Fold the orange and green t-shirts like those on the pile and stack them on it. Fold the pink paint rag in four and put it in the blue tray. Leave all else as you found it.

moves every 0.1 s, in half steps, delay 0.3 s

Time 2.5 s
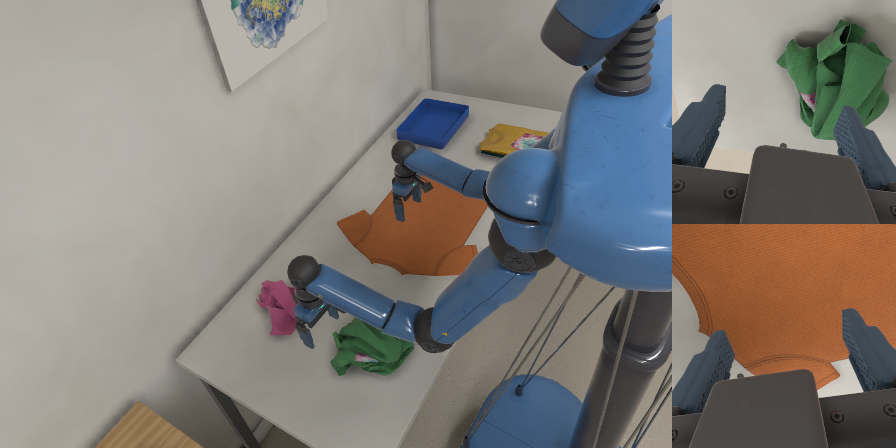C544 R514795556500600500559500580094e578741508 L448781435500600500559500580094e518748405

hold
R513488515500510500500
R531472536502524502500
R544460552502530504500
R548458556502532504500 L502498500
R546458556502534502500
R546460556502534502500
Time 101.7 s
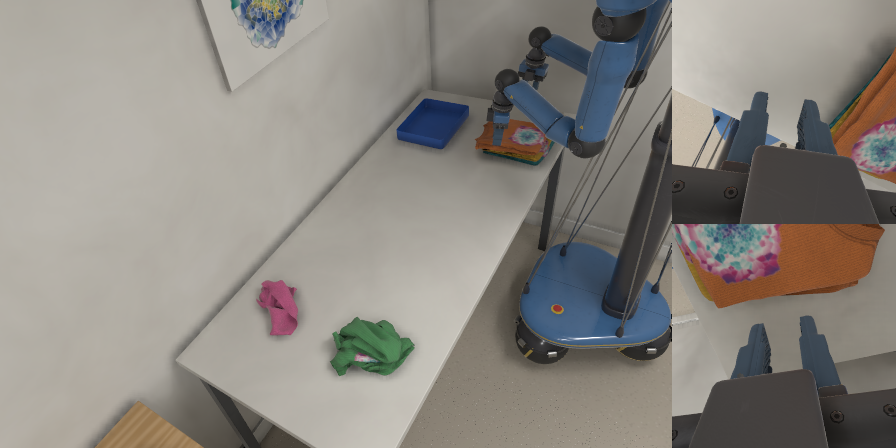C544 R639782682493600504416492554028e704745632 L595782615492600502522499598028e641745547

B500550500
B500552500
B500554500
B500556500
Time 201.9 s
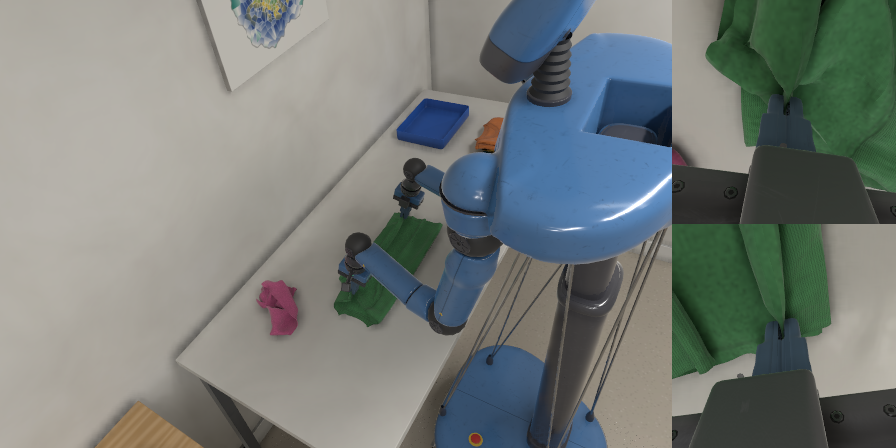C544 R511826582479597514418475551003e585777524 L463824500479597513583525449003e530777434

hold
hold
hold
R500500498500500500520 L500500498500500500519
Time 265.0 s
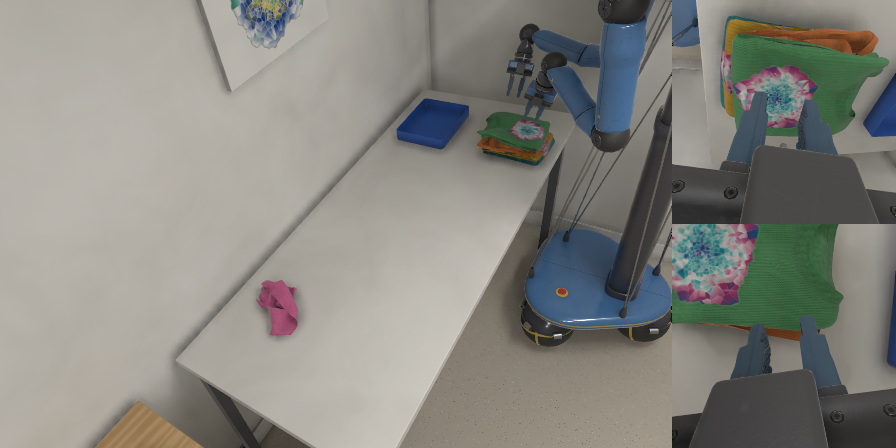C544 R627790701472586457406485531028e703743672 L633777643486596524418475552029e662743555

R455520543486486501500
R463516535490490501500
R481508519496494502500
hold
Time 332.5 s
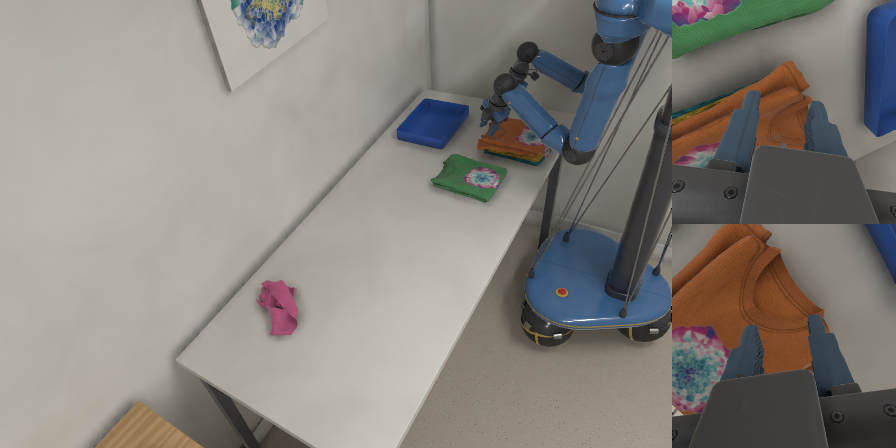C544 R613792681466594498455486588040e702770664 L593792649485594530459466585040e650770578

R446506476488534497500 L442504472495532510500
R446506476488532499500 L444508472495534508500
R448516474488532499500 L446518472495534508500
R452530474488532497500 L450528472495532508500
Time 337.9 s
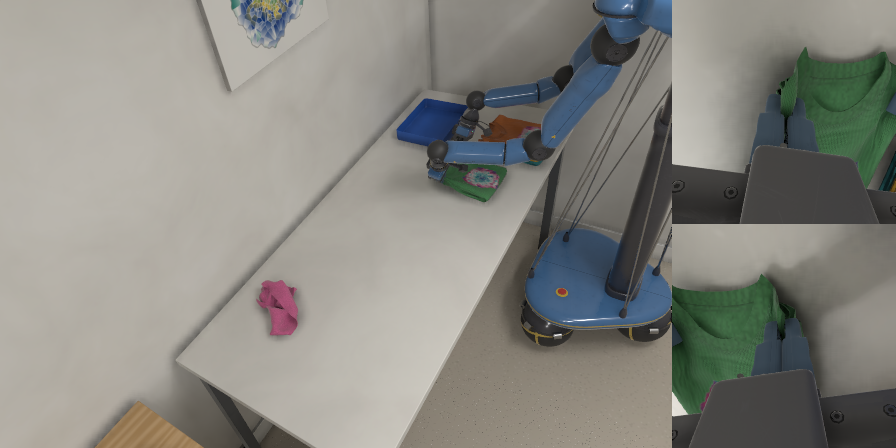C544 R568822656460587470541546579005e670759666 L549822626512586549555453569007e620762578

R506470496477494518500 L504470494527506486500
R502480498485496513500 L502482496517504491500
L502494498506502496500
hold
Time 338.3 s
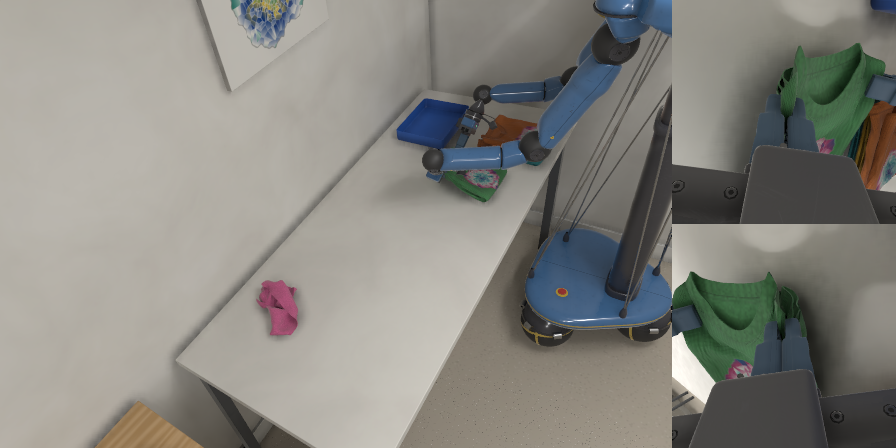C544 R570815655450573453529565570005e677762668 L551814625523572566553434554007e616760575

hold
hold
hold
hold
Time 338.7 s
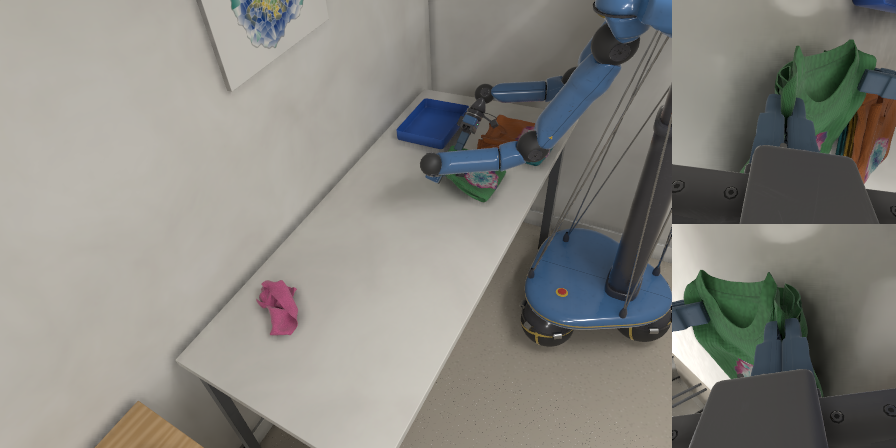C544 R570814655449570451527567569005e678763669 L551814625524570567552432552007e615760575

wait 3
R510480495502500504500 L510480495504500504500
R521458488505500508500 L521458488505500508500
R527450484505500510500 L527450484507500509500
R527452482505500510500 L527450484507502509500
R527454484505500508500 L527454486507502509500
R525456484505500508500 L527458486505500508500
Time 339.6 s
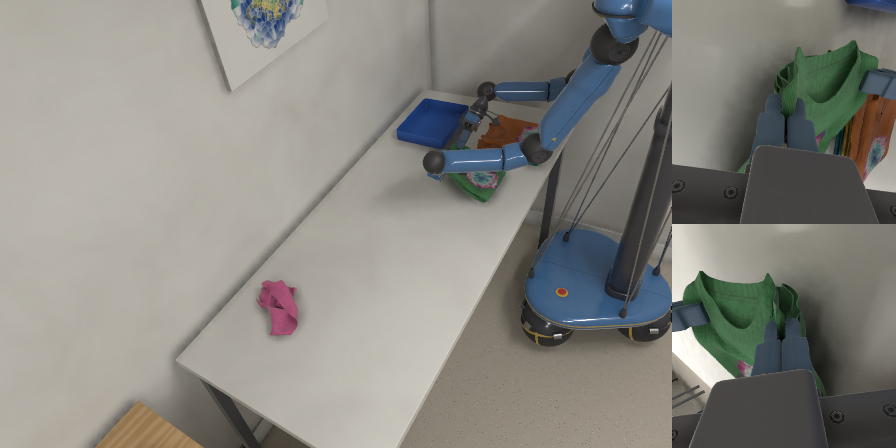C544 R572808654446570453524566571005e684765667 L553808623521569569555433550007e622763573

R527462482507500509500 L529462482505500508500
R536466479508500507500 L536464481505500508500
R538466477506500506500 L538466479503500508500
R538466477506500506500 L540466477503500508500
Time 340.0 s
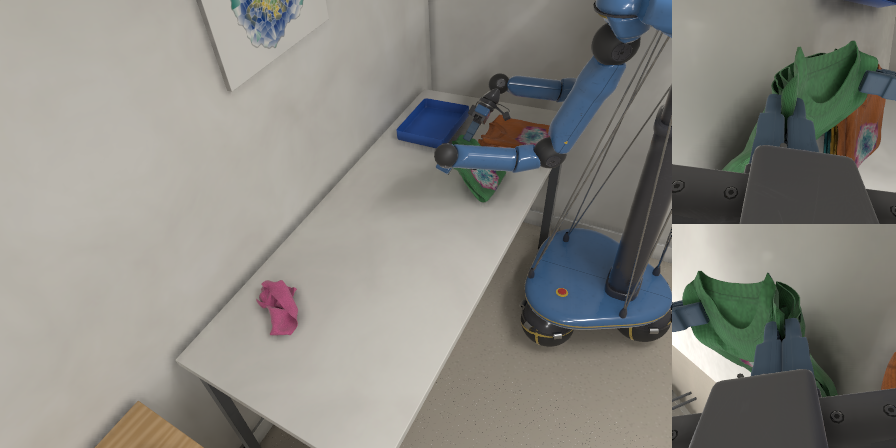C544 R578798650441568457520564574005e693768664 L560798619516568572560435548007e631767571

R538466479508500507500 L538466479503500508500
R538468477508500507500 L538468479503500508500
R538472477506500506500 L540474479503500508500
R542476479506500504500 L542478479501500508500
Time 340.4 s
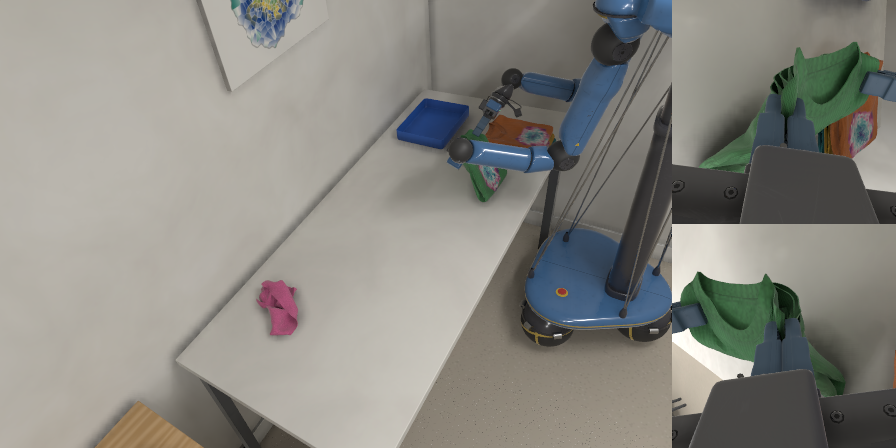C544 R587791645437567461518561577005e702770662 L568790614511567574564438546007e641769570

R544480479508502505500 L544478479501498508500
R542482479508502505500 L544480479501498508500
R527488486 L527488488
hold
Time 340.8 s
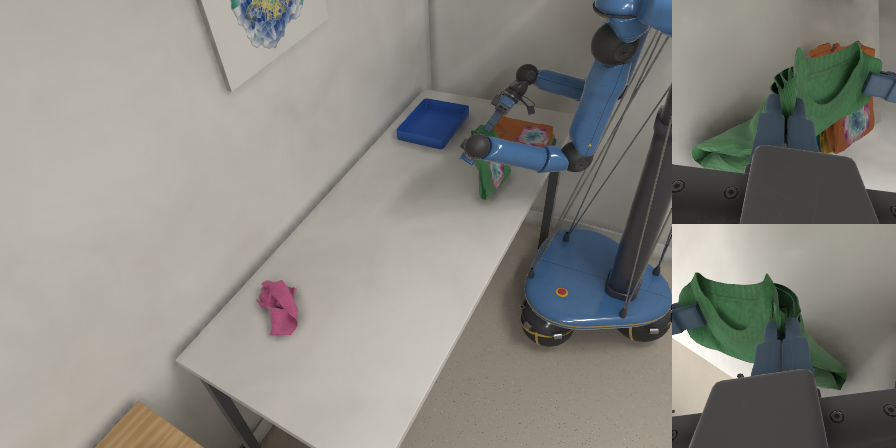C544 R595785640434567465516558580005e711771661 L577785610505566575567442546007e651771569

R498502502500500500500 L498502502
R496502502
hold
hold
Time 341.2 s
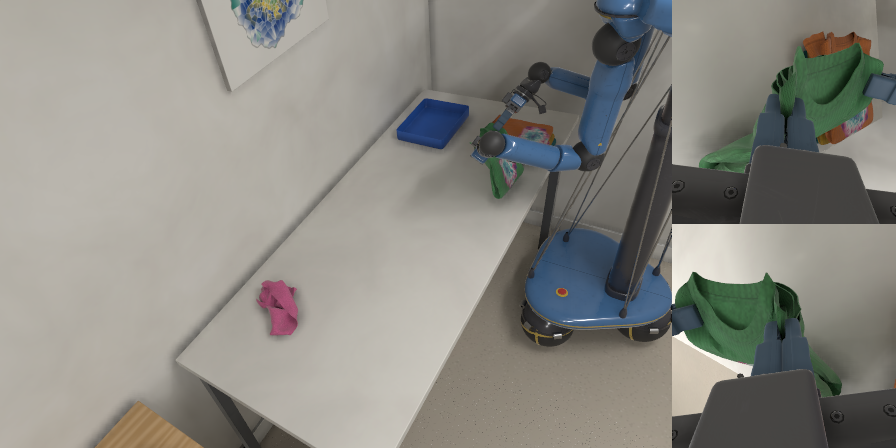C544 R600783638433567467515556582005e715771661 L582782607503566575568444547007e655771569

R504498498 L504498498
hold
hold
hold
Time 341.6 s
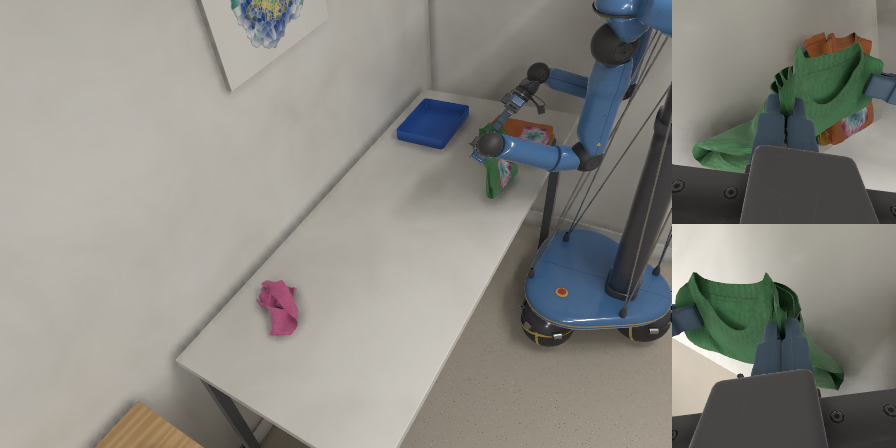C544 R600783638433567467516556582005e715771661 L581783608503566575568444547007e655771569

hold
hold
R502498498
hold
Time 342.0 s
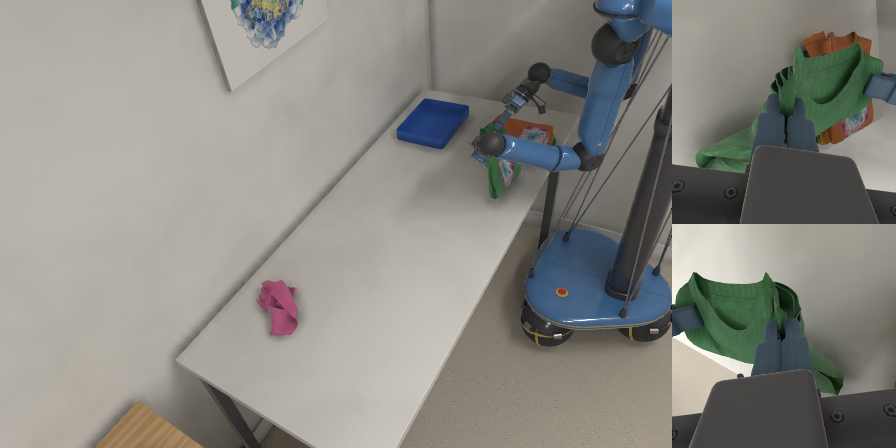C544 R600783638433567467516556582005e715771661 L582783607503566575568444547007e655771569

hold
hold
hold
hold
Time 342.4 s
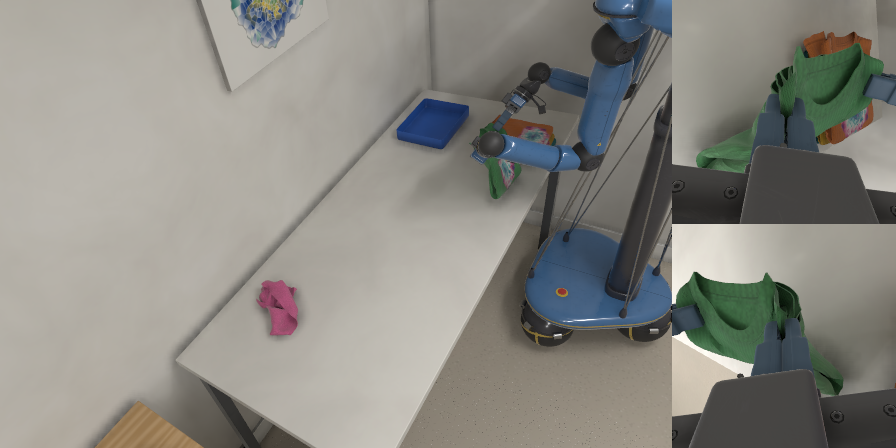C544 R600783637433567467516556582005e715771661 L582783607503566575568444547007e655771569

hold
hold
hold
hold
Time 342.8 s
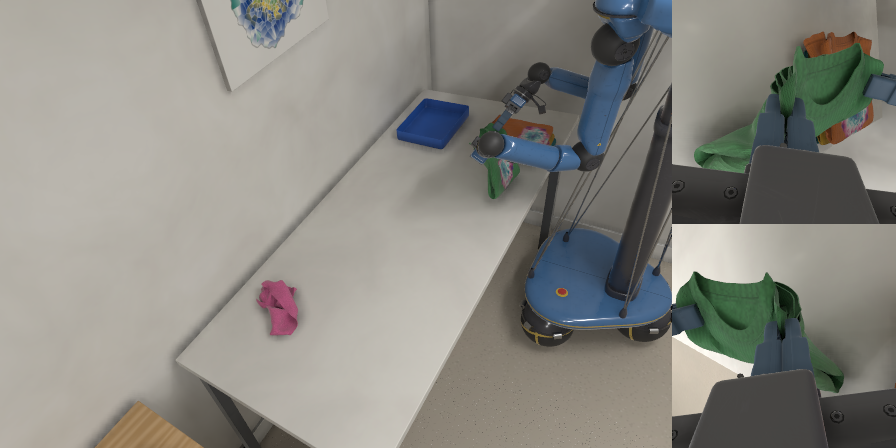C544 R600783638433567467516556582005e715771661 L582783607503566575568444547007e655771569

hold
hold
hold
R500492500e498494500 L500492500e500494500
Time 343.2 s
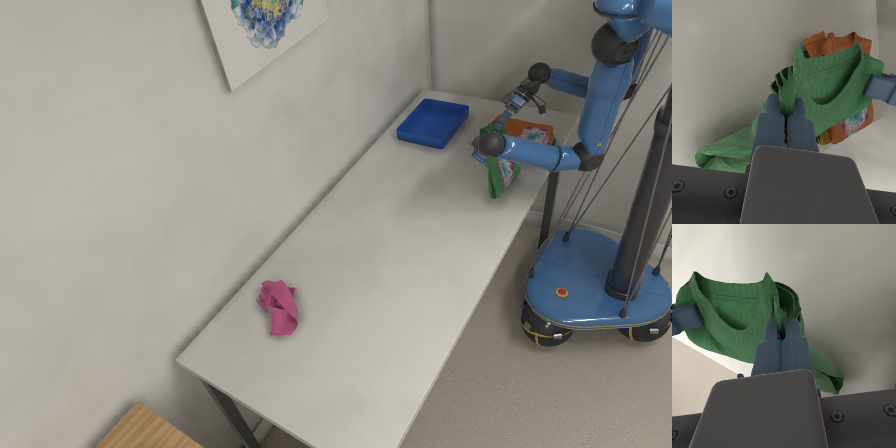C544 R600783638433567467516556582005e715771661 L582783607503566575568444547007e655771569

R500480500e498480500 L500478500e500480500
R500464500e498466500 L500464500e500466500
R500452500e498460500 L502452498e498460500
R500448500e496460500 L502448498e498460500
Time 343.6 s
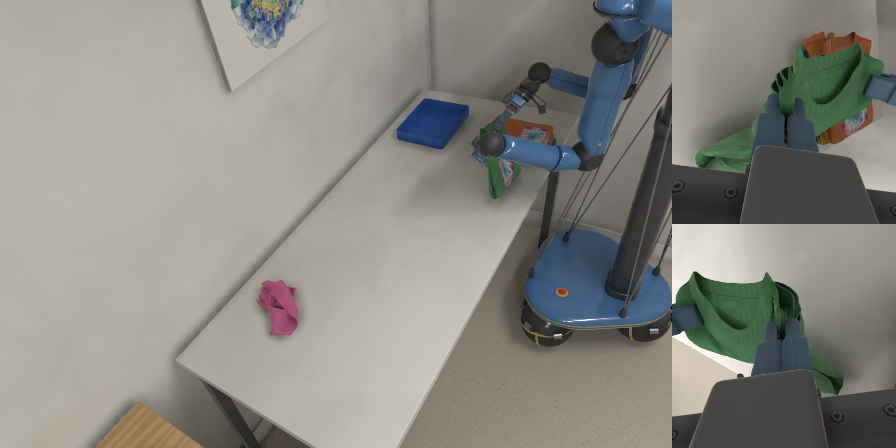C544 R600781638433567467516556582005e715769661 L582781607503566575568444547007e655769569

R500454500e498460500 L500454500e498460500
R500460500e500460500 L500460500e500460500
R500462500e502460500 L500462500e502460500
R502460500e500460500 L500460500e502460500
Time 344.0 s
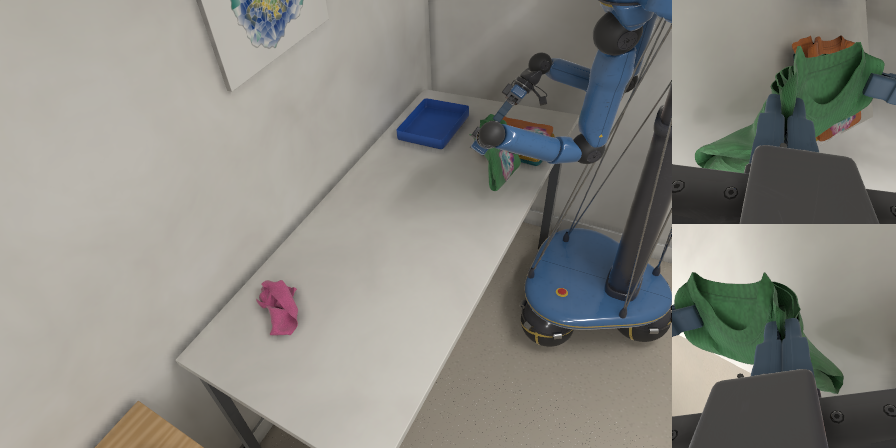C544 R600771638433567467516556582005e714760661 L582771607503566575568444547007e654760569

R502462500e502460500 L502462500e502460500
R500472500e504460500 L502472500e506460500
R500488500e504476500 L500486500e504476500
hold
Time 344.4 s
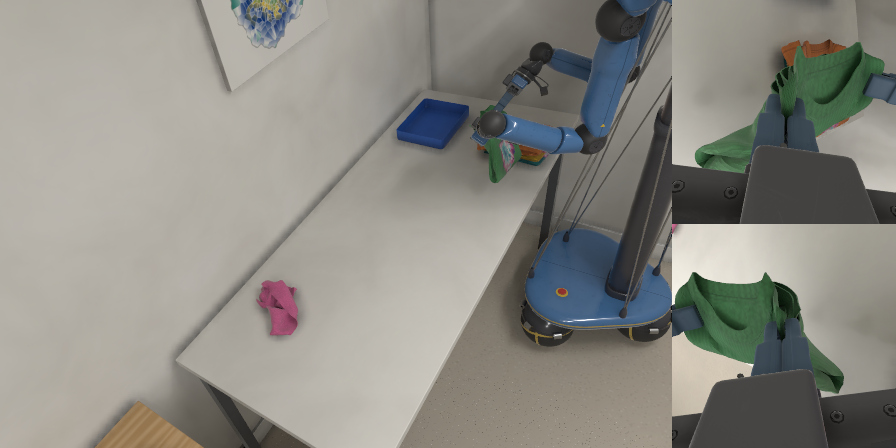C544 R600762638433567467516556582005e714751661 L582762607503566575568444547007e654751569

hold
hold
hold
hold
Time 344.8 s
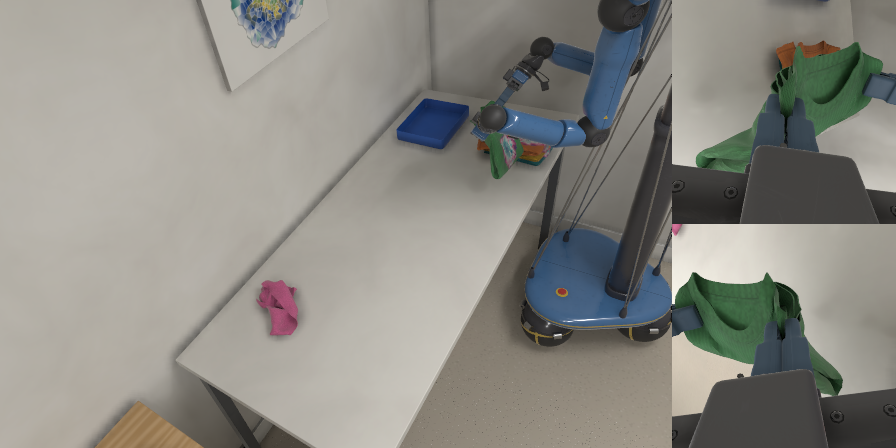C544 R600760638433567467516556582005e715748661 L582760607503566575568444547007e655748569

B497497500
B489489500
B480480500
B475475500
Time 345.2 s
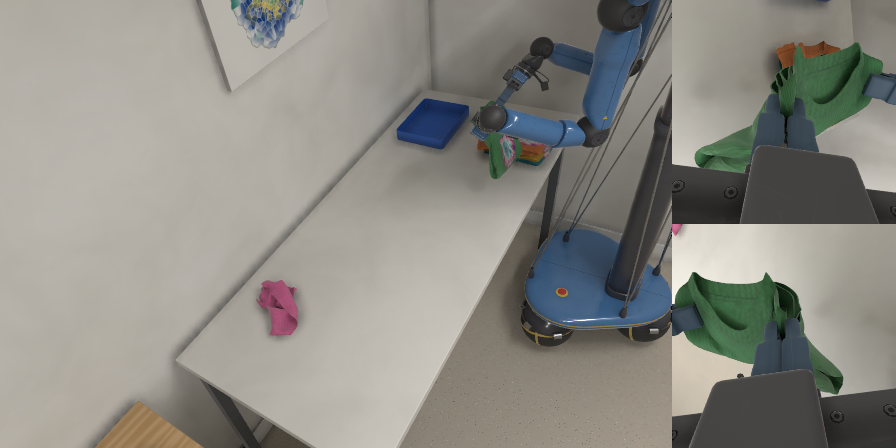C544 R600760638433567467516556582005e715748661 L582760607503566575568444547007e655748570

B475474500
B480479500
B488487500
hold
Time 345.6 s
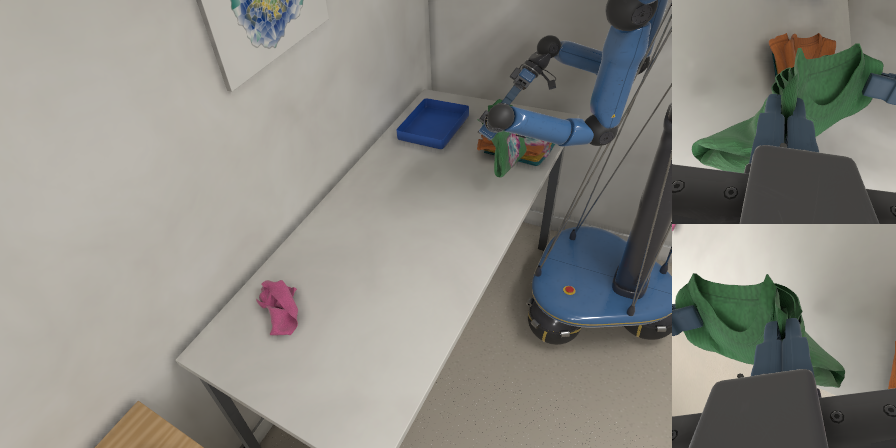C544 R612760640433567467516556582005e729748664 L593760610503566575568444546007e669748573

hold
hold
hold
hold
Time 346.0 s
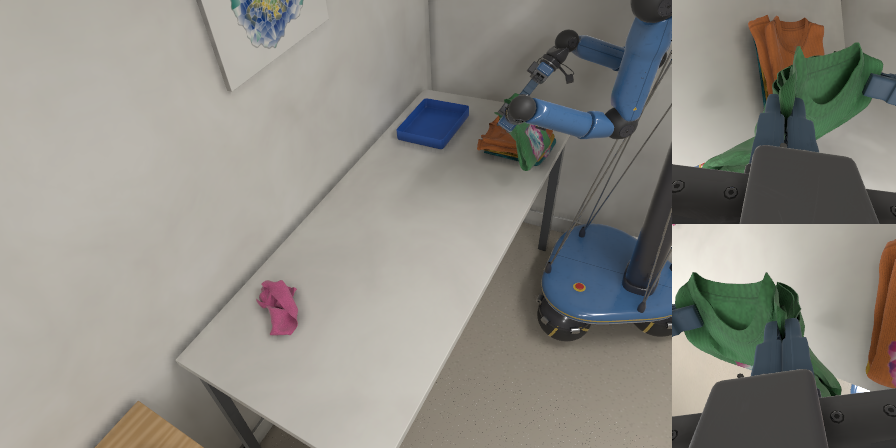C544 R620759643432566467515556581005e733748666 L602759612503566575569444547007e674748574

hold
hold
hold
hold
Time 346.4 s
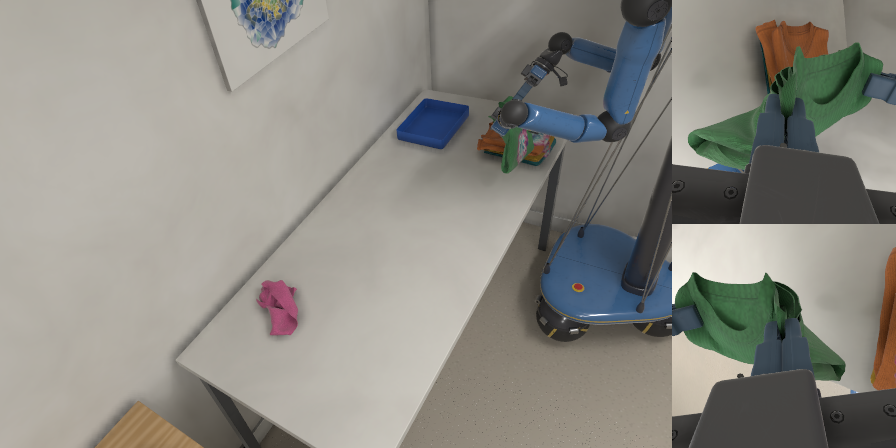C544 R618760642433567467516556582005e733748666 L599760612503566575568444546007e673748574

hold
R521500516500498502500 L521500516504502500500
R548498532498496506500 L548496532506504500500
R559494539497496508500 L557494538506504502500
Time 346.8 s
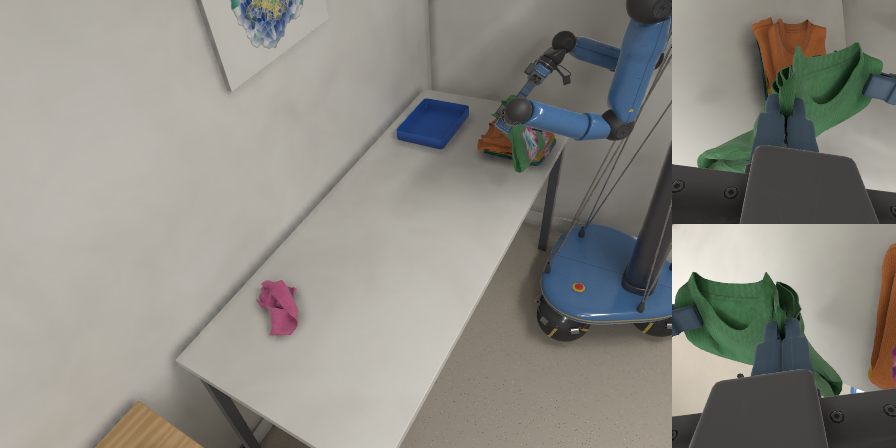C544 R618760642433567467516556582005e733748666 L600760612503566575568444547007e673748574

R557494538497496508500 L557496536506504502500
R551498536497496508500 L551498536508504501500
R548500534500496506500 L545498536508504501500
R546500534500496506500 L546500534508504501500
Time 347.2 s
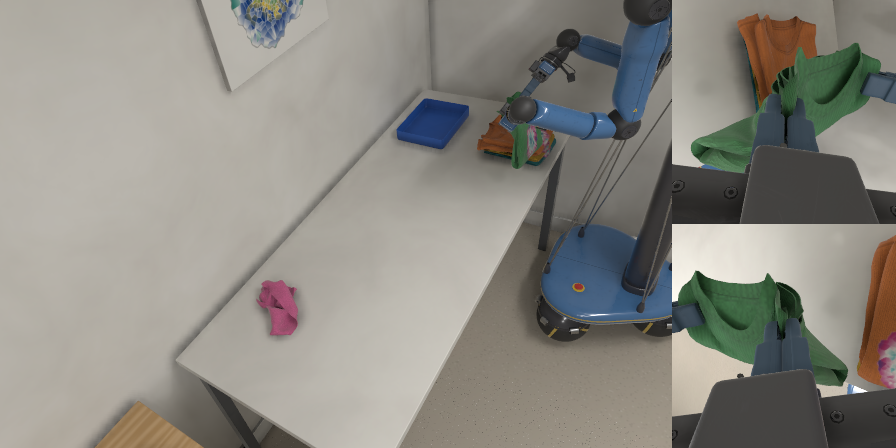C544 R628759649431564465511557581005e745747665 L609759618504563577570443543007e684748574

R548498534498496506500 L548500534506504500500
R551498536498496506500 L552498534506504500500
R553500536498496506500 L553498536506504498500
R551502536496496504500 L551500536506504498500
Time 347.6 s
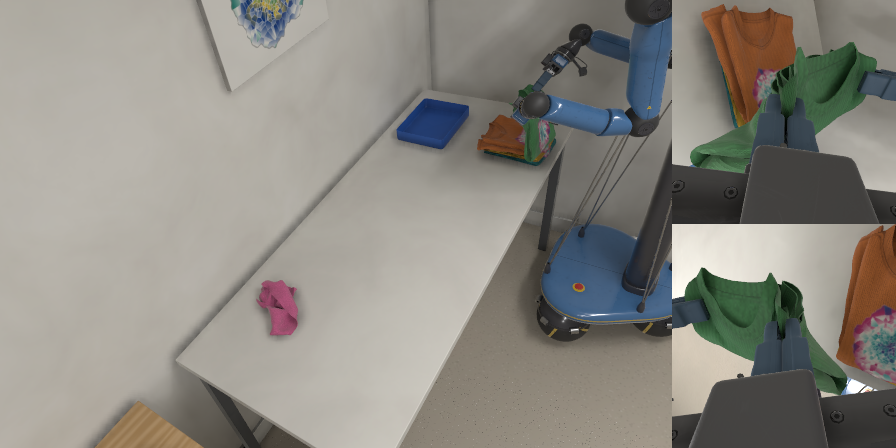C544 R639759656429559462506559581005e757745659 L620760626506559580571441538007e694746572

R549502536496496502500 L550502534506504496500
R550504534496496502500 L550502534506504496500
R546504532496496504500 L546502532506504496500
R527502520 L529502520
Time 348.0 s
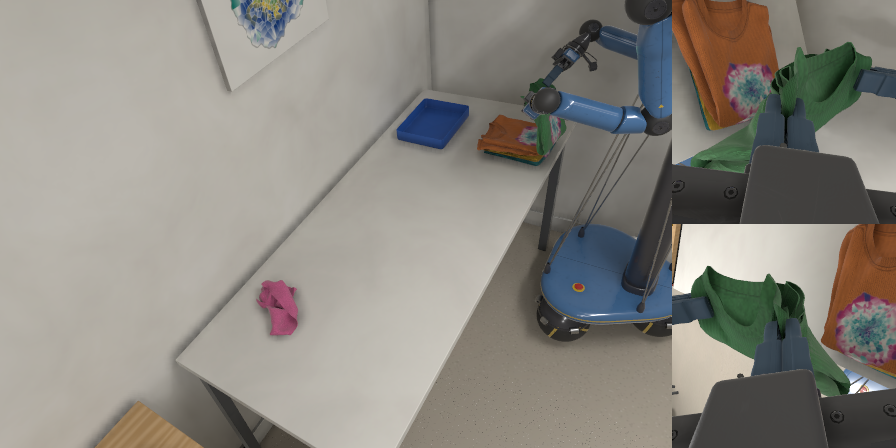C544 R651759665428556458502561579005e760742649 L632760634509556582571439534007e703744567

hold
R500500500
hold
hold
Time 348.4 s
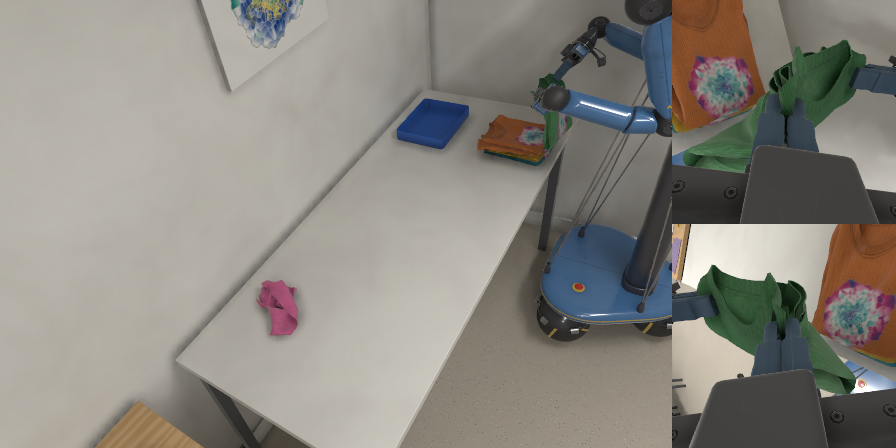C544 R658760670428553456499563578005e758741642 L639760640511553584571436531007e707742563

hold
R500500502
hold
hold
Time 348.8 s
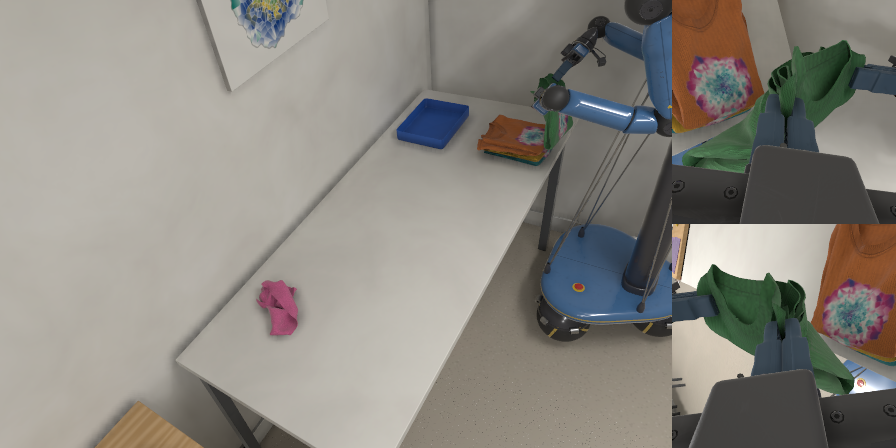C544 R658760670428554456499563578005e758741643 L639760640511553584571436531007e707742563

hold
hold
hold
hold
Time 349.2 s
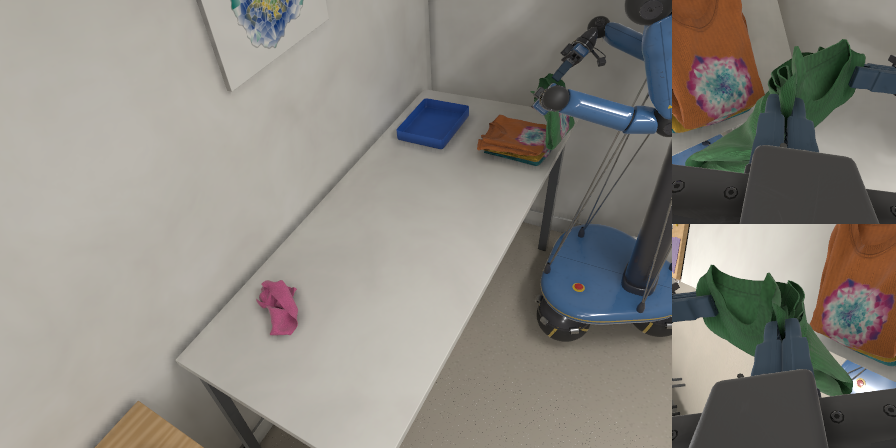C544 R658760670428554456499563578005e758742643 L639760640511553584571436531007e707742563

hold
hold
hold
hold
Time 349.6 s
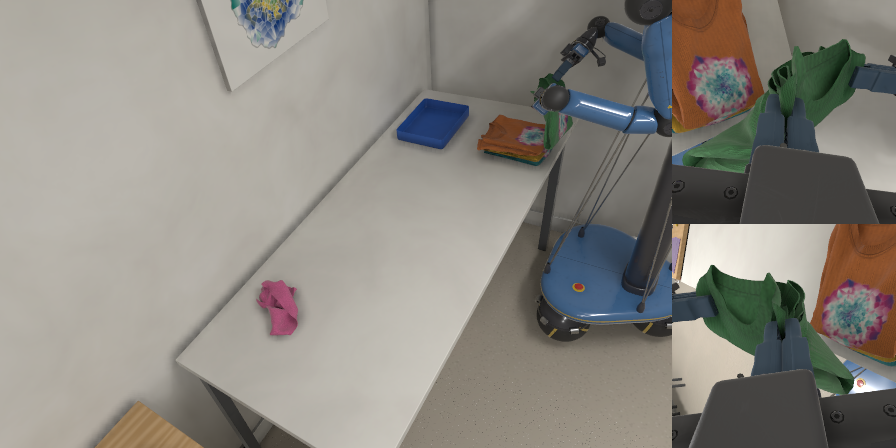C544 R658760670428554456499563578005e758742643 L639760640511553584571436531007e707742563

hold
hold
hold
hold
